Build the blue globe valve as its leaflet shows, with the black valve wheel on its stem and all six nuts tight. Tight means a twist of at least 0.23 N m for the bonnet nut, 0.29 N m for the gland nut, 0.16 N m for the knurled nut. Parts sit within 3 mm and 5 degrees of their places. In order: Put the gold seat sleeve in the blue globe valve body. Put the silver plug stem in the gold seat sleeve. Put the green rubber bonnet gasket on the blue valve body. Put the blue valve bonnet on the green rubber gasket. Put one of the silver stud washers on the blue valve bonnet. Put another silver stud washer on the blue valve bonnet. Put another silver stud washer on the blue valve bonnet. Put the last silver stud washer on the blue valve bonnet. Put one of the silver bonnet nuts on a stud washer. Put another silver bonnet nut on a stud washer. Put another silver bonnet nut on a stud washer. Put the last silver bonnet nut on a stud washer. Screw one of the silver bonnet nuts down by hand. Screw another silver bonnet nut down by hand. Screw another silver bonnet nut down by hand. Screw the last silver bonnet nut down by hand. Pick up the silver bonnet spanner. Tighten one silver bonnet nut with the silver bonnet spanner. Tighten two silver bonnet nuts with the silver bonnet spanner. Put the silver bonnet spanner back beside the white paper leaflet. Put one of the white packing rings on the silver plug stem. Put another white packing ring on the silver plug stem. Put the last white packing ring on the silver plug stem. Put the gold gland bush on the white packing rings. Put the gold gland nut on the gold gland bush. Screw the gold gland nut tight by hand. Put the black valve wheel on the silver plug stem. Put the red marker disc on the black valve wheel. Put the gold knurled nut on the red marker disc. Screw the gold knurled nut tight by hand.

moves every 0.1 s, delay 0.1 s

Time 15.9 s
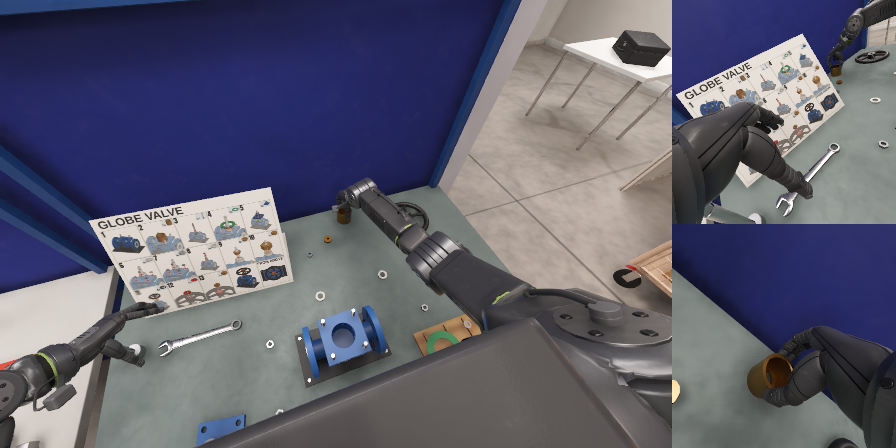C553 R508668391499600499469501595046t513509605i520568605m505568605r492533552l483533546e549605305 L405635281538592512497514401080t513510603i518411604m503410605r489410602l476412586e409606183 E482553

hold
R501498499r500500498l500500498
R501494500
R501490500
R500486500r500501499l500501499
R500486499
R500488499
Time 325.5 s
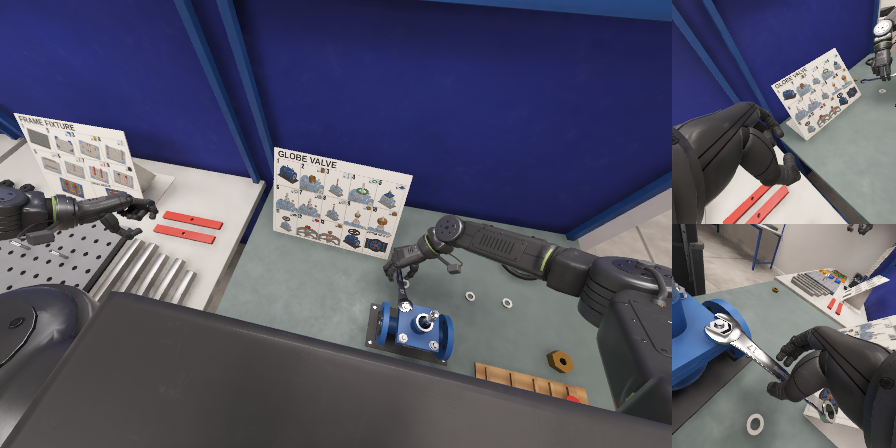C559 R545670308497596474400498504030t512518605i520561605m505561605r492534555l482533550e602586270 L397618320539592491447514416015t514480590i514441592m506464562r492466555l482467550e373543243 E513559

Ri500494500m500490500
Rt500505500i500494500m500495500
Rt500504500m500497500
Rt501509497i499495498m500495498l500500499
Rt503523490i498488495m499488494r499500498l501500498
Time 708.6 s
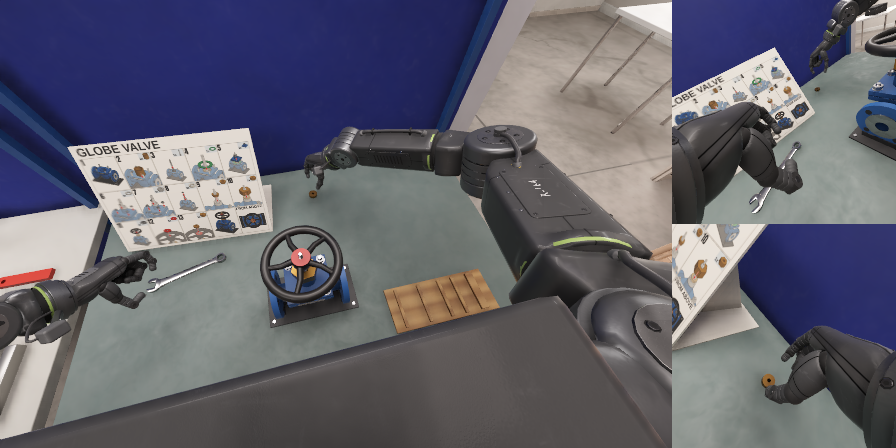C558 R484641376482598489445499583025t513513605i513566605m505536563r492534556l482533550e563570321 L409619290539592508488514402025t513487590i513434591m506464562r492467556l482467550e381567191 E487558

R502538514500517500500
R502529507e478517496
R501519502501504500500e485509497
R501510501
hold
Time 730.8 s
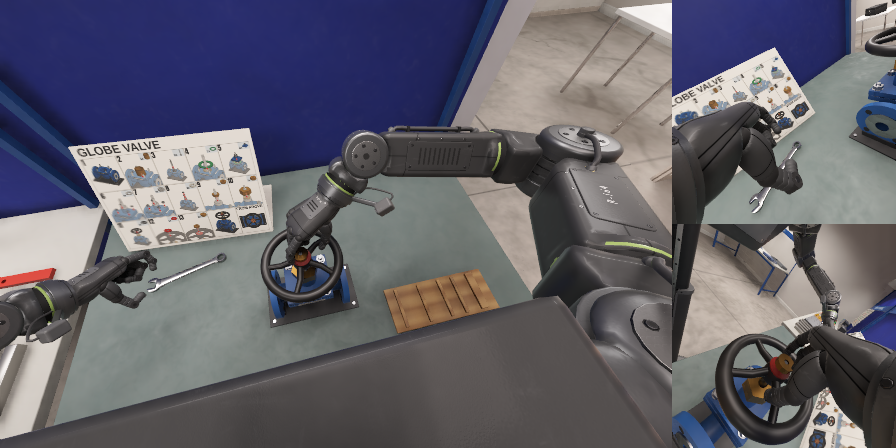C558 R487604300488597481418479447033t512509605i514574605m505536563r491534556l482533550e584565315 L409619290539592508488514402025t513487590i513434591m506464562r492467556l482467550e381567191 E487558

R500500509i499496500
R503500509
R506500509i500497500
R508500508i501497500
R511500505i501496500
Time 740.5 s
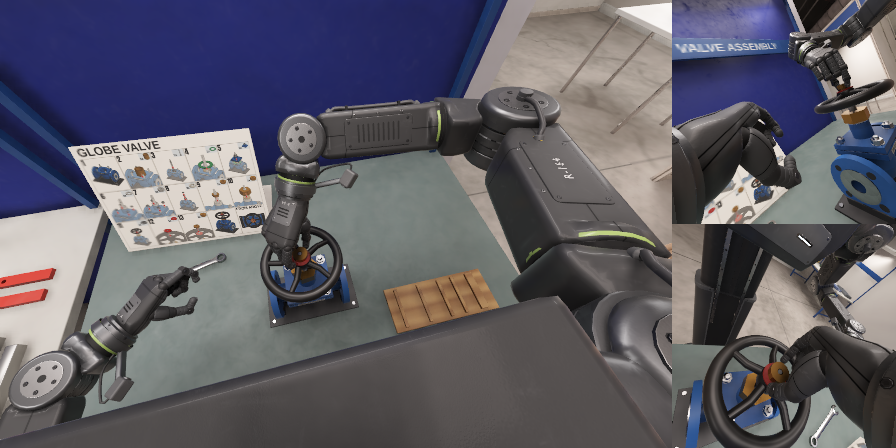C558 R483603298509599491457496410020t513517605i512562605m505536562r492534556l482533550e562557324 L438614286559566547479569430018t513483590i514440591m506463562r492466555l482467550e414599177 E487558

R500499499503488497500 L533496494520507494500e540522505
Re492491501 L533496494520507494500
L534497494520507494500
L534496494520507494500
R501499499500500500500 L533496495520507494500e523510511
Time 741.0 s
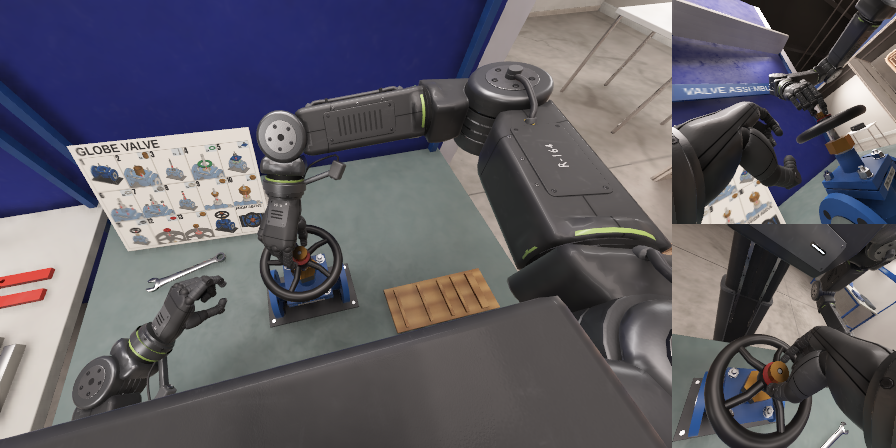C558 R483602298513599496470500405021t512516605i512562605m505536562r492534556l482533550e555550325 L452611283569543558481588457019t513483590i514439591m506463563r492466556l482467550e433608178 E487558

L533496495520507494500e512506510
L530496495517506495500e503503508
L525497495512505497500e503504505
L518497496507503498500e503503503
L511498497
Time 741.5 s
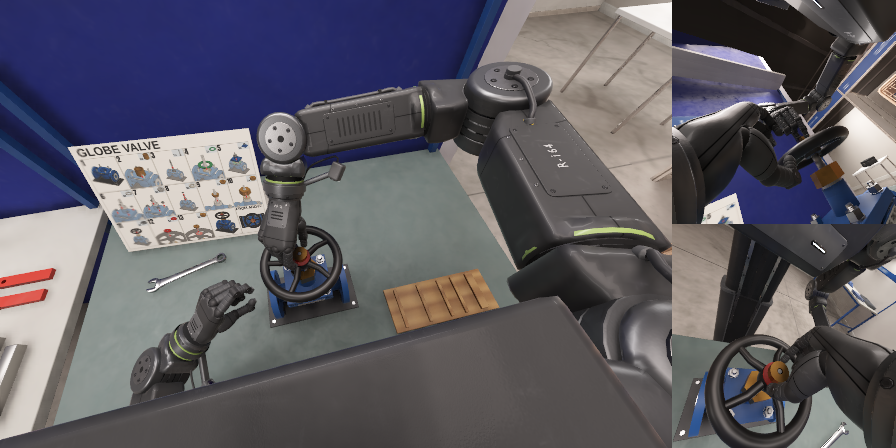C558 R483602298513599496470500405021t512516605i512562605m505536562r492534556l482533550e555550325 L465610282577522560486597483019t513483590i514439591m506463563r492466556l482467550e440612182 E487558

hold
L502500499
hold
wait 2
L509502505
L517504511e498506510
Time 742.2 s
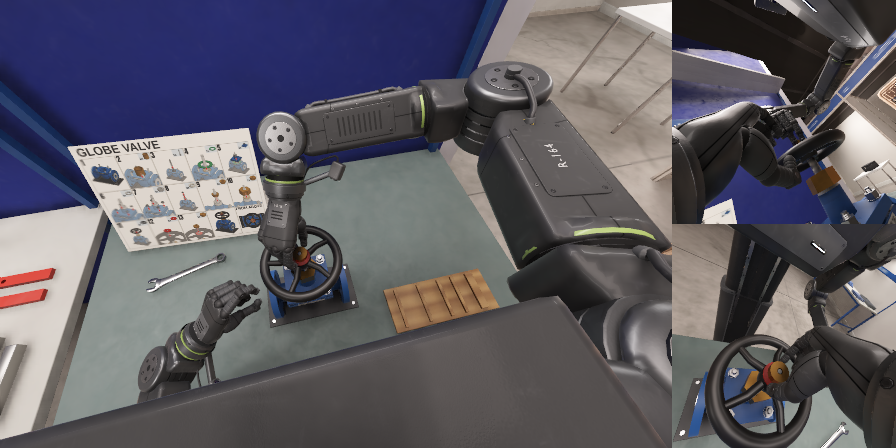C558 R483602298513599496470500405021t512516605i512562605m505536562r492534556l482533550e555550325 L467609281577520560486598484019t513483590i514439591m506463563r492466556l482467550e440612182 E487558

L520505514e493506512
L517504512500500501500
L510502507
hold
hold
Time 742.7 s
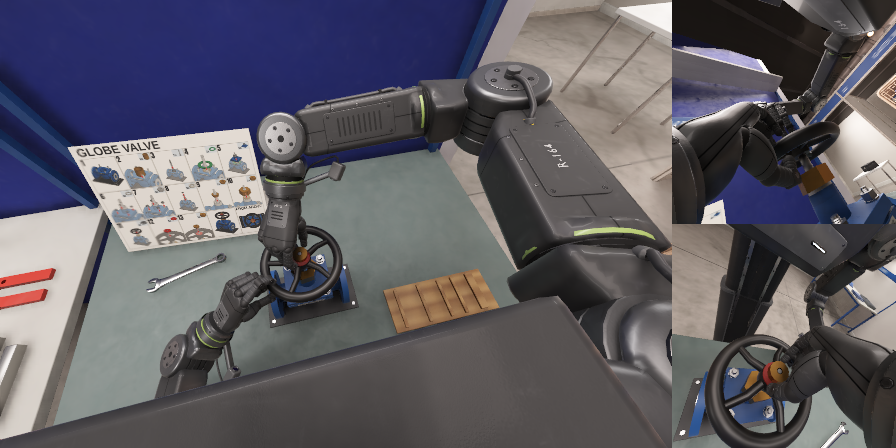C558 R483602298513599496470500405021t512516605i512562605m505536562r492534556l482533550e555550325 L474611286577520560486598485019t513483590i514439591m506463562r492466556l482467550e439614186 E487558

hold
Lm499500501
Lt501495500i500505500
L502500500m500500501
Li501505500
Li500505500
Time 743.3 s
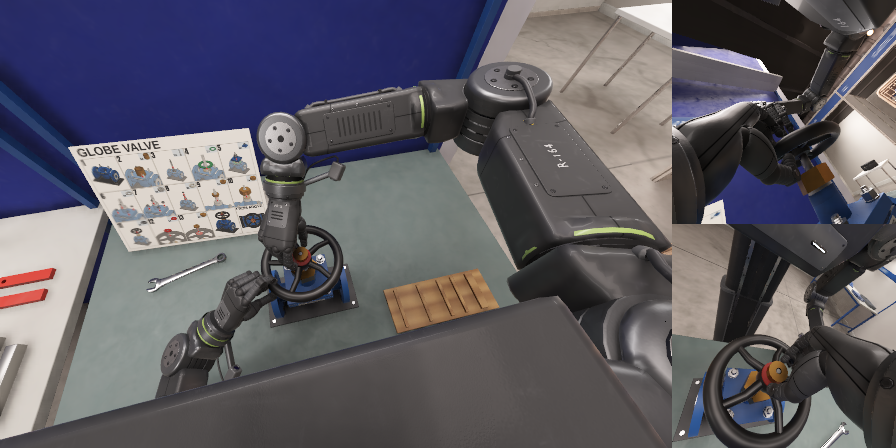C558 R483602298513599496470500405021t512516605i512562605m505536562r492534556l482533550e555550326 L474611287577521560486598485014t514479590i514442591m505463561r492466556l482467550e439614186 E487558

Lt500499500i500505500
Lt500498500i500505500
Lt500497500i500505500
Lt500496500i500499500
Lt500498499i500503498m500500501r500500499l500500499
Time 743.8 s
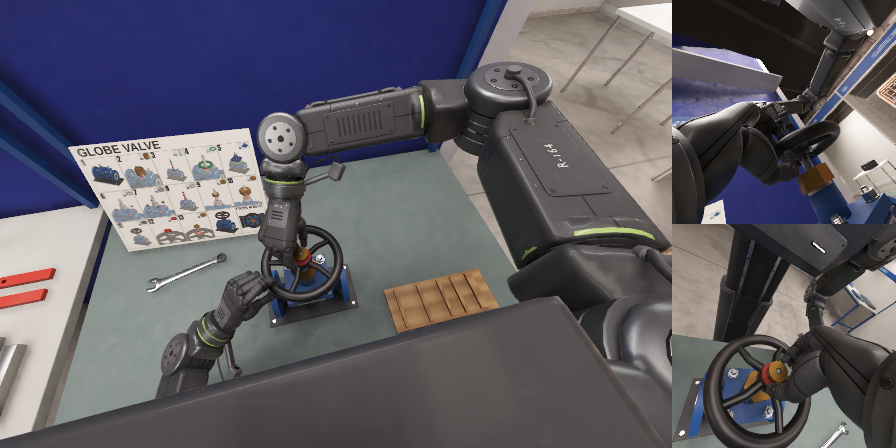C558 R483602298513599496470500405021t512516605i512562605m505536562r492534556l482533550e555550326 L474611287577521560486598485008t514476591i515448592m505463561r492466556l482467550e439614186 E487558

Lt501494497i502507496m500500498r500500497l500500498
Lt501491496i502511495
Li502509496m500500497r500500497l501500498
Lt501490496i502510496m500500497l501499498
Lr500500498
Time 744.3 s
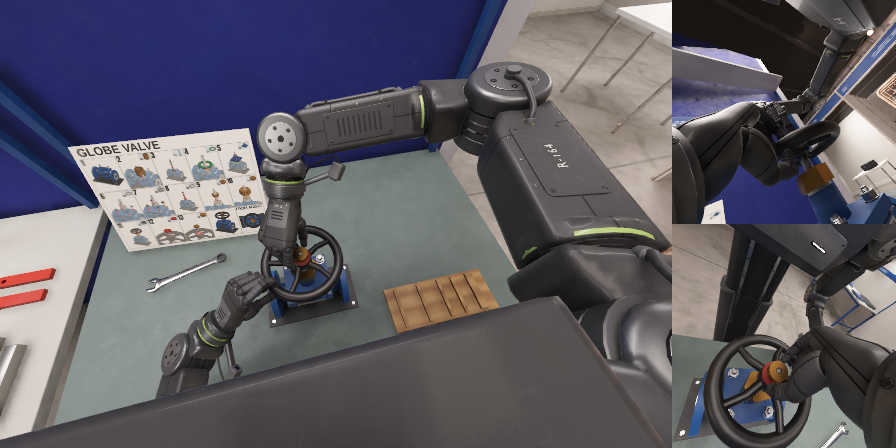C558 R483602298513599496470500405021t512516605i512562605m505536562r492534556l482533550e555550325 L474611287577521560486598484006t515475590i516449591m505463558r492466552l482467548e439614186 E487558

Rt500507500i500495500 Lm500500497r500500498l500500498
Rt500512500i500490500 Li500510495r500500498l500500498
Rt500506500i501489500
Rt501504499i501498500 Lm500500498r500500498l500500498
Rt502519493i503484494m500500498r500500498l500500498
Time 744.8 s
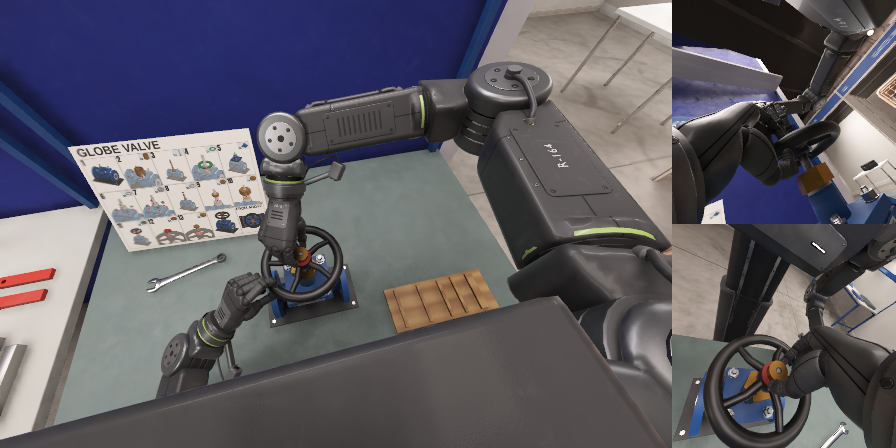C558 R483602298513599496470500405013t512521605i512557606m505536562r492534556l482533550e555550325 L474611287577521560486598484006t515475590i515449591m505463555r492466550l482466545e439614186 E487558

Rt504534484i505471485m500500497
Rt506540479i507465480r500500497l501500498 L501500500m500499499r500499499l500499499
Rt506538480m500500497l501501498
Rt507539479i507465480r500500498
Rm500500497r500500498l500500498
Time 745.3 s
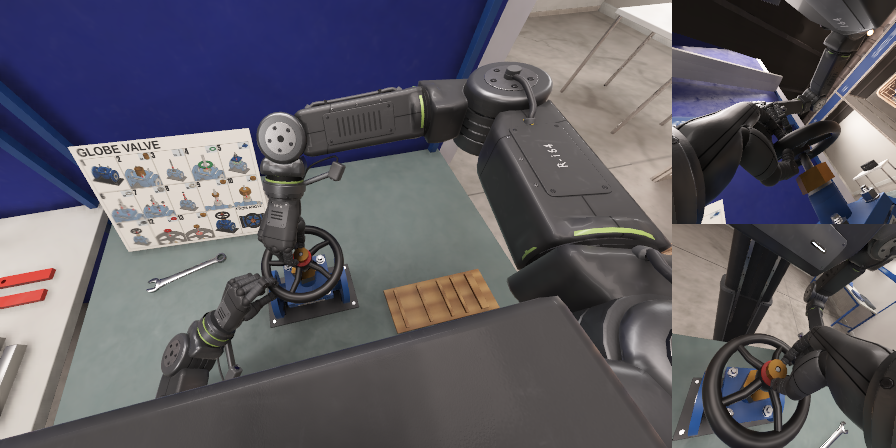C558 R483602298513599496470500405008t511524604i513555604m505537558r492534553l482533547e555550325 L474611286577521560486598484006t515475590i515449591m505462553r492466548l482466543e440614186 E487558

R502499498500505500500t508538479r500500498l500500498 Lr499499499
R502499498500514500500e512494500
R503499498500524500500m500500498r500500498l500500498
R503499498500531500500
R503499499500535500500
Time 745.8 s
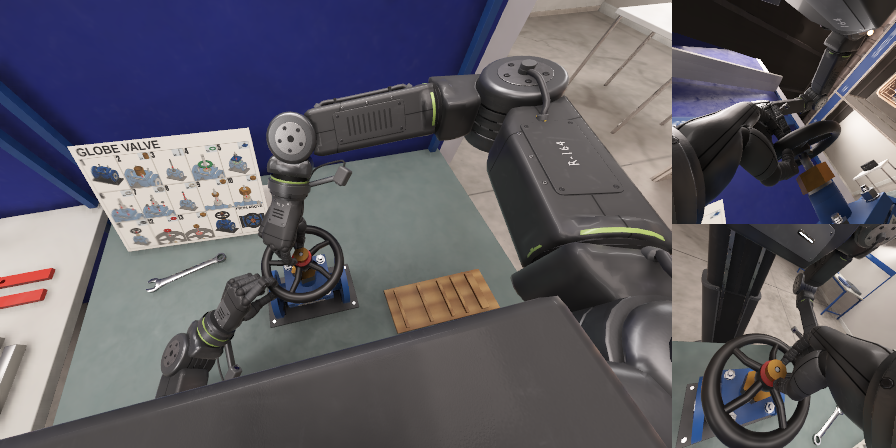C558 R483602298512599494452500412007t507526603i513553604m505537555r492534550l482533545e558548325 L474611286577521560486598484006t515475590i515449591m505462553r491465547l482465543e440614186 E487558

R503499499499537500500t514536480m500501498r500501498l500501499e530491495
R504499499499537500500i507468481 Le499500501
R504499499499536501500t516534482i506469482e527484493
R504499498500535501500e523482493
R504499497500534500500t517534482i506470483r499501499l500501499e516477493
